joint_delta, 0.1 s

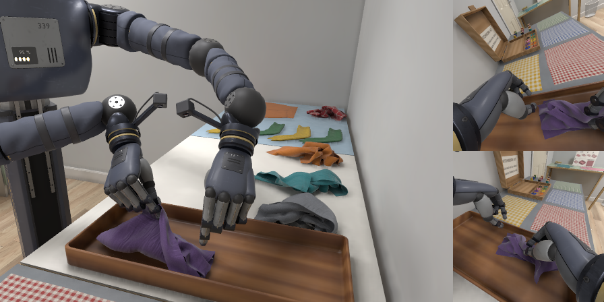R joints 48 4 -71 90 -3 -98 128, 581 53 85, 46 32 -83, 62 -79 3, 0, tips 12 44 125, 16 54 126, 6 45 63, -10 43 56, -22 42 51. L joints 78 22 -90 51 113 -42 -24, 702 67 98, -8 -24 -97, -74 67 -10, 10, tips 16 -29 124, 15 -64 125, 6 -44 74, -10 -40 66, -21 -39 60. Torso joints 659. Base. Camera 1056 -220 401, -69 64 -34, 67 74 4

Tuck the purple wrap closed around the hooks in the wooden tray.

Rt504522492i504480491m500500500r499499500l501500500 L500500500500500500500501t500500500i500500500m500500500r500500500l500500500 B500500500
